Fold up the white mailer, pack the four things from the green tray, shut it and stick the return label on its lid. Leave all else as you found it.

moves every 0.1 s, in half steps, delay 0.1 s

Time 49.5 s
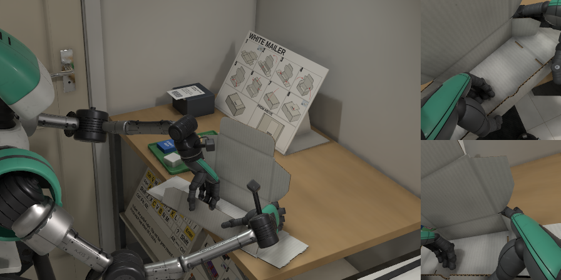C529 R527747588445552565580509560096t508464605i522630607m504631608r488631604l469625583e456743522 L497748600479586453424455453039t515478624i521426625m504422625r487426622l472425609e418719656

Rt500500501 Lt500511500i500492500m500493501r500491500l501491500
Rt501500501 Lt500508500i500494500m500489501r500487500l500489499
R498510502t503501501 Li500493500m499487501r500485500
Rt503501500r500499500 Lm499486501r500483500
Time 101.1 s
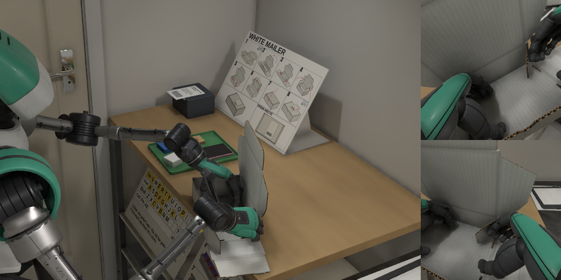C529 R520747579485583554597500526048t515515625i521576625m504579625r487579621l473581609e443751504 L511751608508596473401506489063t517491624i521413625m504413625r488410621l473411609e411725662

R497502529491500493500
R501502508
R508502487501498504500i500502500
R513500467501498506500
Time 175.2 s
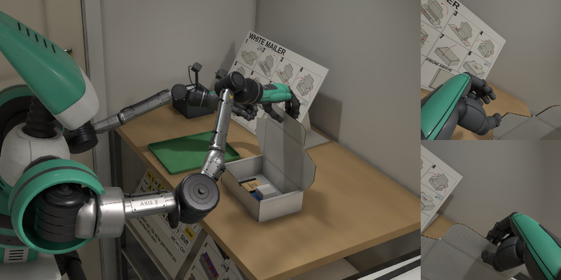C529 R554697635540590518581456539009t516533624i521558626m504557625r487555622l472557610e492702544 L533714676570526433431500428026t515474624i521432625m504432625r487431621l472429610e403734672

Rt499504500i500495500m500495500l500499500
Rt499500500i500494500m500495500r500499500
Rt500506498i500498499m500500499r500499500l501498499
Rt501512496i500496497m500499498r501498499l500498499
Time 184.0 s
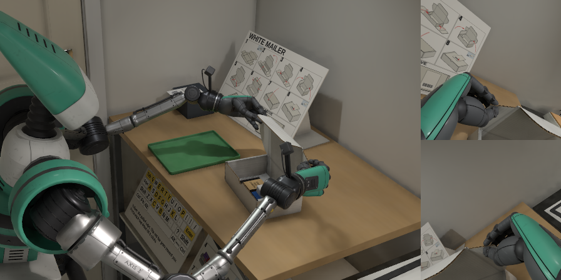C529 R567716601498527596600502502000t515540624i521553625m504555626r487559621l473551609e484735502 L541714666562526426423500436000t515461624i520448626m504445625r487440621l472450609e412732668

hold
hold
R484504501498514500500 L487502494500484500500
R470504503498530500500 L479504483500468500500
R462504504498536500500e470540515 L474504476500464500500
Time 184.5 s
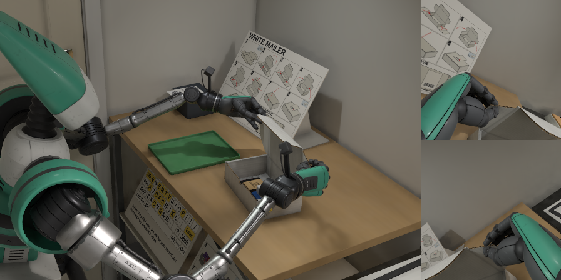C529 R566716600505528596600502494000t515540624i521553625m504555626r487559621l473551609e481738502 L540714665568527431429500430000t515461624i520448626m504445625r487440621l472450609e408735668

R465504508500536500500e470542529 L477504471500464500500
R467504512500536500500e469540542 L481504469500464500500t502490497i500509497m500505498r500501500
R468504516500536500500e468536552 L484504468498462500500
R467504520500536500500e471530558 L486504468498462498500t502492498i500511496
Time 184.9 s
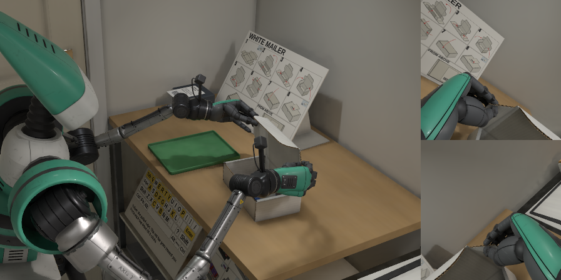C529 R562716600528529592596501470000t515541624i521554625m504556626r487559621l473551609e476745508 L536714662582527450448501415000t515459623i521447626m504444626r487439622l472450609e405742663

R469504521500536502500e475522559 L490504465500462498500
R472504525500536502500e480514560 L494504465500462500500
R473506531500536500500e491502554 L498504462498462500500t501491497i498509497m500503499r500501500e547512431
R472506537500536500500e504490548 L501506455498462500500e549496453
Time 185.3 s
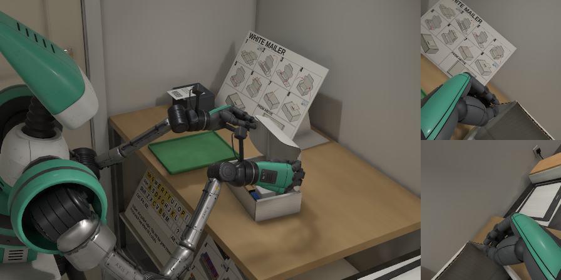C529 R557716602552529580584501446000t516541624i521554625m504555626r488557621l473551609e470750520 L534714657594526476475501403000t516460624i522447626m504446625r487440621l472450609e409751649

R470508540498534500500e513482542 L503508455500466502500e548484474
R467516524495522505500i499494498m500496498r500501501e515484516 L490514465501478506500e532484495
R465524508491506510500e515490483 L476522476500492512500e511492502
R463530498491498510500e515496467 L470530481500500514500
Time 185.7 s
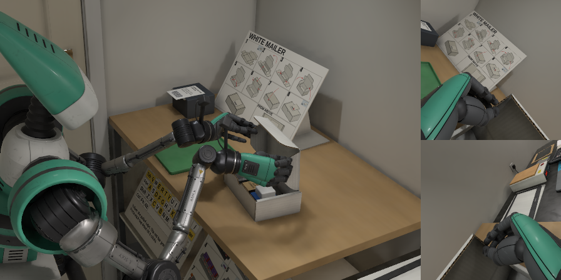C529 R551717606570531565568500427001t517540624i521556626m504555626r487558621l473551609e472748528 L532716650596528500500500400000t516462625i521446627m504447625r487441621l472450609e414750645

R465534498491498510500t498510497r500499500e505502469 L473536484500504514500t501489496i499511496m500501500r500501500
R471538497490496512500 L476538488498506514500
R475540496488492512500 L476540492499508516500
R481542493486488514500e486518476 L479542495499510520500
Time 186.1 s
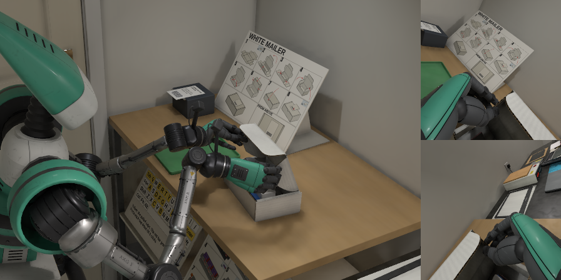C529 R544723603567539563569500427000t517540625i521557626m504554625r487557621l473551609e471749523 L525722647593536499499500400000t516461624i522445627m504447625r487442621l472450609e409752646

R485540492486486514500 L482542499499514520500
R493530493491488510500 L488530504500514514500
R497514496497490505500 L493516505499512506500
R498508500498492502500i500490496m500498499r500499500 L495510505m500501499r500501500
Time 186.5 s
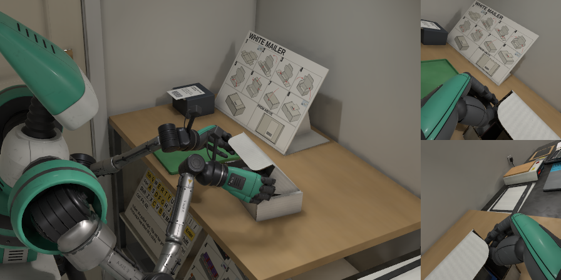C529 R542729601559548565574500433000t515540625i521557626m504554625r487557621l473551609e470751520 L522728647589546493492500400001t516462625i522446627m504447625r487442621l472450609e406753648

hold
Ri500492497 L499504504500502502500
hold
hold
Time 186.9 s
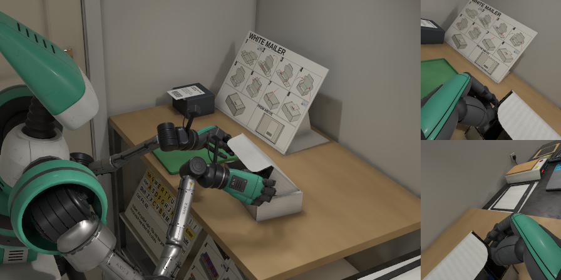C529 R542730600557549566576500435000t515540625i522556626m504554625r487556621l473551609e470751518 L522728647588546490489500401001t516463625i522446627m504448624r487443621l472450609e405753649

Rt499508497i499494498r500499500
Rt500503499i500498499m500499500r500499500
Rt500499500i500501500m500501500r500501500l500501500
Rt500499500i500501500m500502500r500502500l500502500
Rt500498500i500502500m500502500r500503500l500503500
Rt500498500i500502500m500503500r500504500l500503500
Rt500494500i500505500m500506500r500506500l500506500
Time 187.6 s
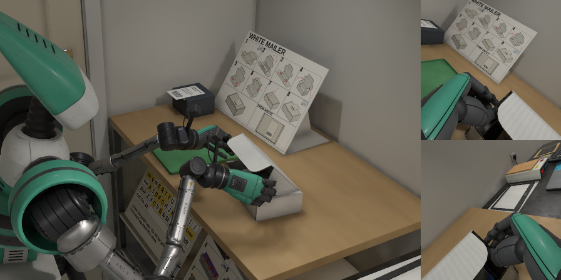C529 R542730601556549566576500435006t515537625i522559626m504556625r487559621l473554609e470751518 L522728648588547490489500401001t516463625i522447626m504448624r487443621l472450609e405753649

Rt500491499i500509499m500509500r500509500l500510500
Rm500507500r500505500
Rt500496500i499502500l499508500
R496500499
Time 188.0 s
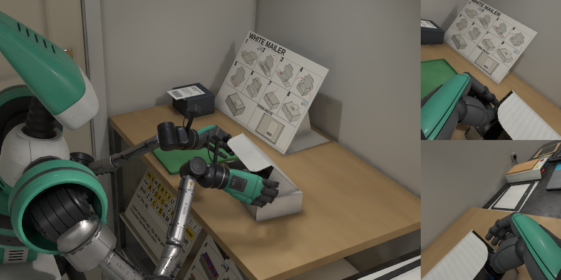C529 R542730601556549566576500435022t515529624i522567625m504565625r487566621l473563609e470751518 L522728648588547490489500401001t516463625i522447626m504448624r487443621l472450609e405753649

R483498493496492503500
R468496481491484506500t500497500i500502500m500503500r500502500l500504500
R469488463484468511500t500492500i500508500m500508501r500508500l500509500
R480478451474454515500t500486500i500513500m500513501r500512500l500514500e523474417 Lt499488496r500501500
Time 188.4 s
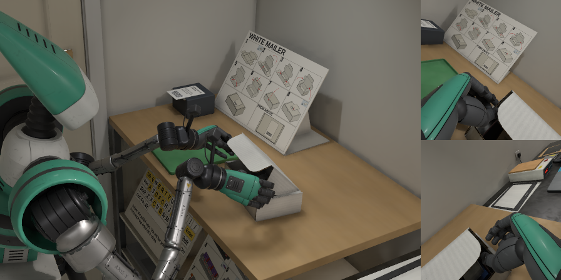C529 R537729596545556570584500445028t515526625i521569625m504568625r487569621l472571609e470751512 L522728648588546490489500401001t517463625i522447626m504448624r487443621l472450609e405753649

R496468452468448514500t500488500i500512500m500512500r500512500e538454425
R512458462466448514500e550442449
R519444483464450516500l500503500
R521432505462450517500
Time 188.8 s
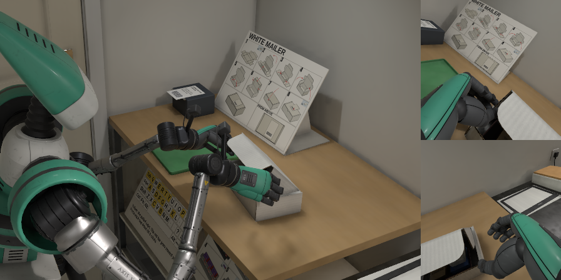C529 R537721588511576564598502480051t515514625i521580625m504580625r487580621l472582609e481739503 L522728648588547490489500401001t516463625i522447626m504448624r487444621l472450609e405753649

R519430529458452515500l500501500
R512436549456456514500
R504450570455458508500
R496468586454460504500
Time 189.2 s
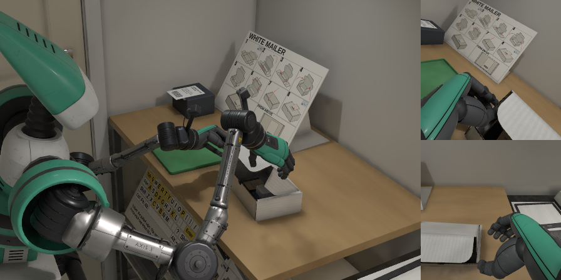C529 R540709594487591540599511509052t515514625i521580625m504580625r487580621l472583609e492723514 L522728648588547490489500401001t516463625i522447626m504448624r487444621l472450609e405753649

R488490595453464500500
R482508598457468497500e498422584
R481530590464474494500e492438562
R484548574472480492500e491458540
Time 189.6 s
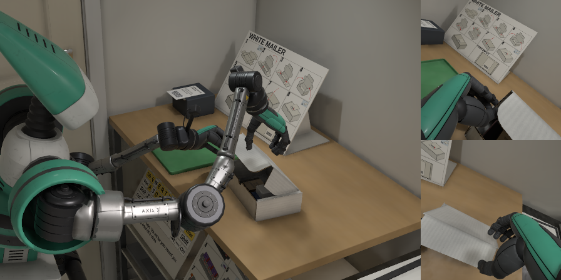C529 R537708612480598503593519531052t515514625i521580625m504580625r487580621l472583609e495702536 L522728648588547490489500401001t516463625i522447626m504448624r487444621l472450609e405753649

R491554542487488494500e497486509
R496550515e507504481
R498532502e508512476
R498514500
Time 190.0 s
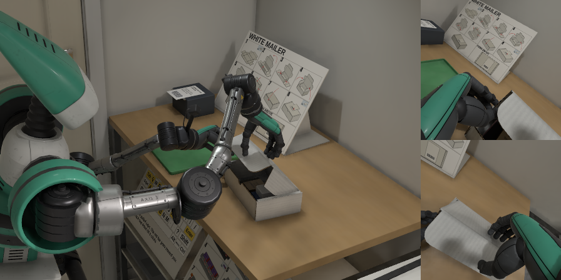C529 R536718619483598492591519536052t515514625i521580625m504580625r487580621l472583609e494697540 L522728648588547490489500401001t516463625i522447626m504448624r487444621l472450609e405753649

hold
hold
Rm501500500
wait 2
R498504502
hold
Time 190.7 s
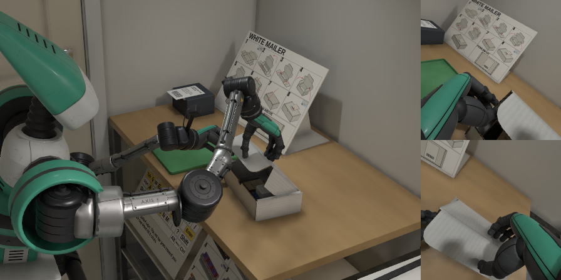C529 R536718619483598493591518536052t515514625i521580625m504581625r487580621l472583609e494697540 L522728648588547490489500401001t516463625i522447626m504448624r487444621l472450609e405753649

hold
R498502500
hold
Lt499494498i499505498
Rm499499501 Lt499500500i500501500
Lt500501500i500499500m500499500r500499500l500499500
Lt500501500i500498500m500498500r500498500l500498500
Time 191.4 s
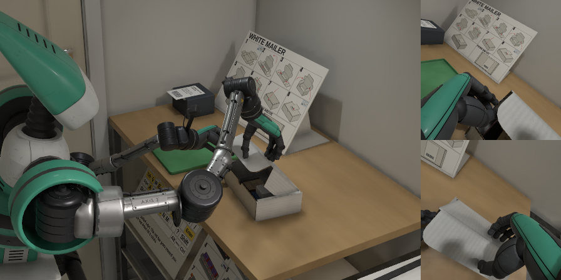C529 R536718619483598493591518536052t515514625i521580625m504580626r487580621l472583609e494697540 L522728648588547490489500401003t516465625i522446627m504448624r487444621l472450609e405753649

Lt500502500i500498500m500497500r500497500l500497500
Rm500499500 Lt500502499i501493501m500496500r500496500l500496500
Rm500499499 Lt499507499i500486499m500491500r500492500l499491500
Lt499508499i500483499m500491501r500492500l500489500
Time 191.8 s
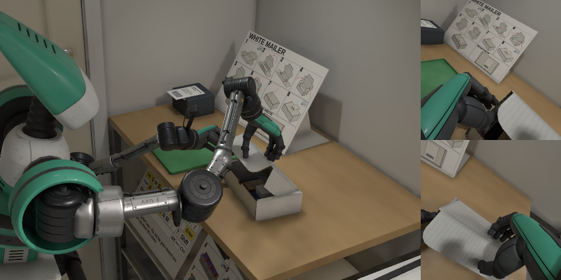C529 R536718619483598493591518536052t515514625i521580625m504580626r487580621l472583609e494697540 L522729648588547490488500401011t516468624i522442628m504443624r487439621l472445609e405753649

Lt499504500i499489497m500493501r500496500l500491500
Li499498499l500492500
Lt500498500m500498500l500495500
Li500503500
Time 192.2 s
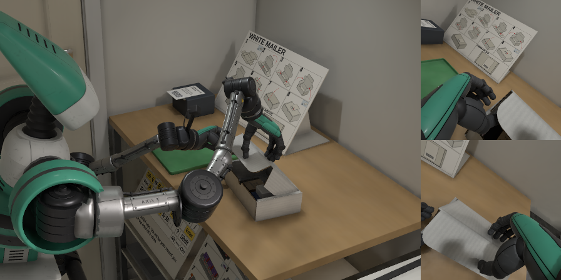C529 R536718619483598493591518536052t515514625i521580625m504580625r487580621l472583609e494697540 L522729648588547490488500401023t515473624i521433625m504436625r487435621l472434609e405753649

L490500500500502502500
L477500494501508504500
L460498501504520510500t500506500i500494500m500494500r500494500l500494500
Rm501500500 L445492513507530515500t500512500i500489500m500488500r500488500l500488500e468480548
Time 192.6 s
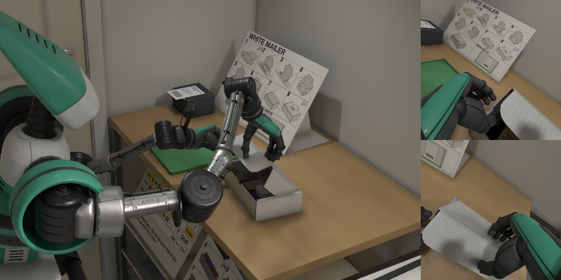C529 R536718619483598493591518536052t515514625i521580625m504580625r487580621l472583609e494697540 L519728646586549486484500401022t515471624i521435625m504435625r487435621l472432609e404753650

L444490532509536519500t500516500i500484500m500484500r500487500l500484500
L451488549514540520500t500518500i500483500m500483500r500485501l500483500
R497502505 L474494553515546520500t500518500i500483500m500483500r500483500l500485498
R493502509m499499500 L506502546515552518500t500518500i500485500m500483500r500482500l500487496
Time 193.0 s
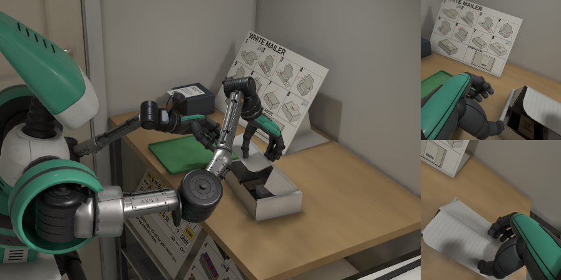C529 R536718619483598493592518536052t515514625i521580625m505580625r487580621l472583609e494697540 L508727653571563469457505410060t515491624i521415625m504415625r487417622l472411609e392747663

R492502512 L527506538515554518500t500514500i500486500m500486500r500485499l500491496
R494502511498500500500 L533508537515556516500r500490500l500493497
R492502512 L534510535515556516500l500495498
R492500513 L536510532515556516500
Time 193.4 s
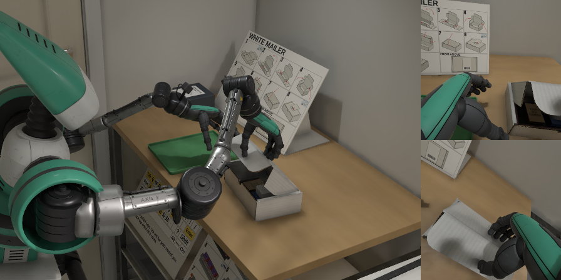C529 R535718621483598492591519536052t515514625i521581625m503581625r487580621l472583609e493697542 L513729660545575453423506436093t515507624i521398625m504399625r487399622l472401605e393736673

R492500513m501499501 L541512528515556516500
R492502512 L548518522514556514500
R491502510 L557522515516552511500
R492502512500502502500 L562526508516546510500
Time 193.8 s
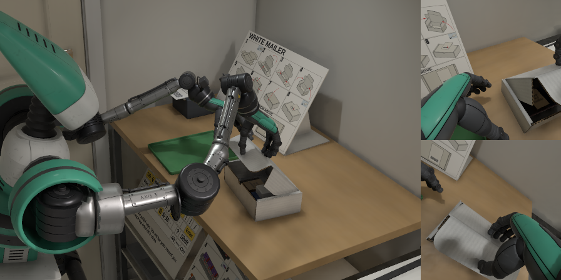C529 R534718624483598492592519536052t515514625i521581625m504581626r487580621l472583609e493696544 L522732666515584448404501474094t515508624i521398625m504399625r487398622l473400605e409726673

R492502512 L559528498513540508500
R491502510m500497499 L549528488513530506500
R493502507 L541526481511522504500
R493500509 L532522470509516503500
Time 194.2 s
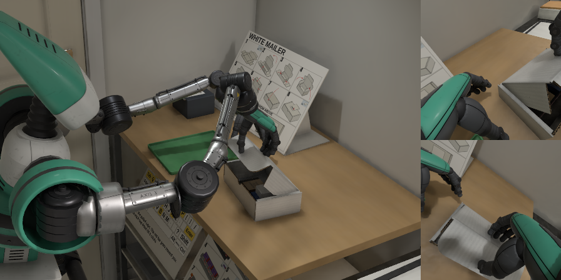C529 R533718626482598492592519535052t515514625i521581625m504581626r487580621l472583609e492695546 L534738666496589454400496501094t515508624i521398625m504399625r487398622l473400605e430713665

R493500509 L521520456507510503500
R491500510 L510518454504504501500
R493500507 L499512460
R493500507 L491508469
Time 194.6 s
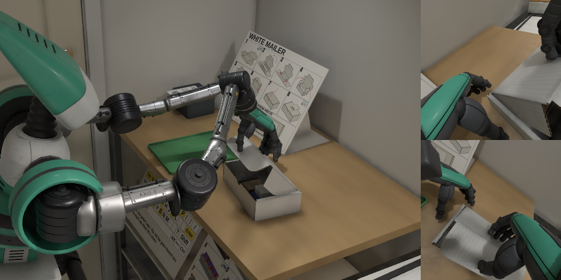C529 R533718627482598492592519535052t515514625i521581625m504580625r487580621l472583609e491695548 L539741656492590458400494508094t515508624i521398625m504399625r487398622l473400605e438709657

L485502480
R497502505 L482500489
R496502503
L493502497
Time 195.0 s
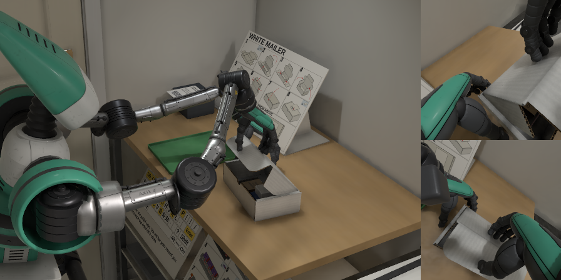C529 R532718628482598492592519535051t515514625i521581625m504580625r487580621l472583609e490695549 L537742653492591458400495507094t515508624i521398625m504399625r487398622l473400605e435714659

Rm501500500
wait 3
R496500501 L494500499
hold
Rm499500500
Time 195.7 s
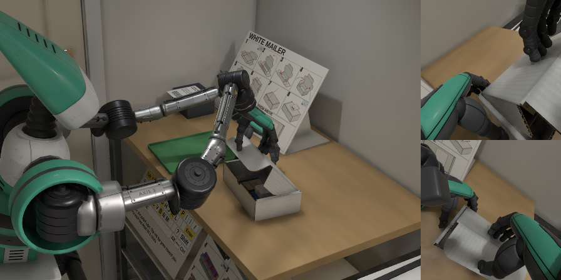C529 R532718628482598492592519535052t515514625i521581625m504580625r487580621l472583609e490695548 L537742653492590458400494507094t515508624i521398625m504399625r487398622l473400605e435714659

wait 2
R496514501505500483500
R494528501511500468500m500499500 L494500501
R496538499514500465500 L492500501
R498542500513500467500
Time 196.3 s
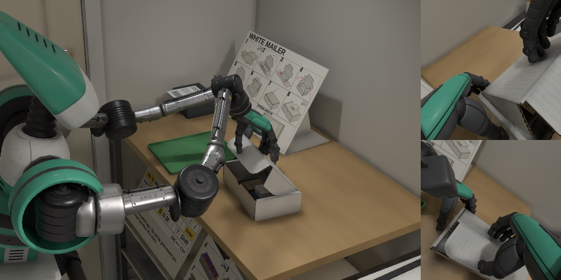C529 R532721628497600498593503536052t515513625i521581625m504580625r487580621l472583609e493702542 L537742653492590458400495507094t515508624i521398625m504399625r487398622l473400605e434714659

R500546502509500472500 L494502503
R499548504509500478500 L494502503
R492548499509500478500e505532459 L492502503
R483544495509500478500
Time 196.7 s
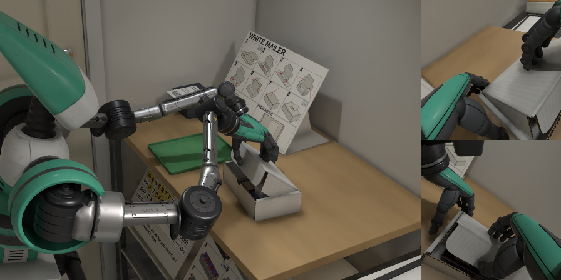C529 R533728629515599505592484536054t515512624i521581625m504580625r487580621l472583609e494708537 L537741654492590458400495507094t515508624i521398625m504399625r487398622l473400605e434714659

R485530496504500487500t501505500i500498500r500496500l500495500
R494518499501500496500t501509499i500496500m500497500r500495500l500494500 Li500502501
hold
Rm500496500
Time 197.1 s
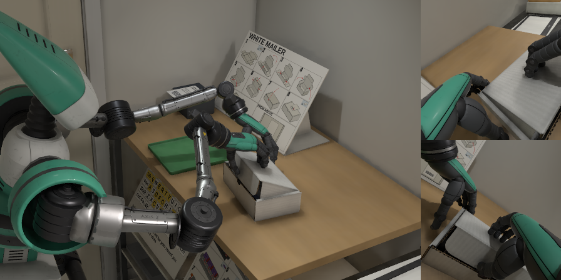C529 R531733628526596510589472535055t515512624i521581626m504582625r487577621l472578609e494711532 L536741654492590458400495507094t515508624i521397625m504399625r487398622l473400605e434714660

R498508500498500502500i500496500m500496500r500499500 Li500503501
hold
R498510500t500506500 Li500503501
R494512499497500505500 Li500504500
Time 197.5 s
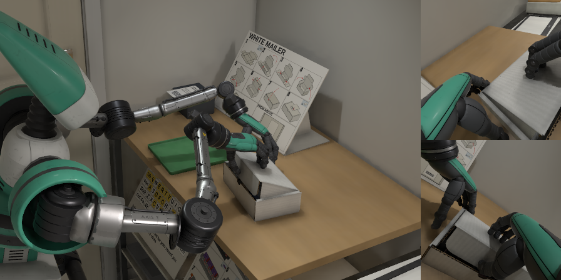C529 R531733628526596510589472535053t515513624i521581626m504582625r487577621l472577609e494711532 L536741654492590458400495507094t515507624i521397625m504399625r487398622l473400605e434714660

R489516498t500504500i500497500m500498500 L494498503500498500500t500496500i500499500m500505500r500504500l500504502
R483516495500500502500t500501500i500499500m500499500r500501500 L498486511t500491500m500511500r500509500l500509504
R476516492502500498500t500499500i500501500m500500499l500501500 L501474516501498496500t500489499m500512500r500511500l500511504
R472514491501500496500t500498500i500501500m500501500r500502500l500502500 L503468516503498493500t500490500m500512500r500511500l500511502
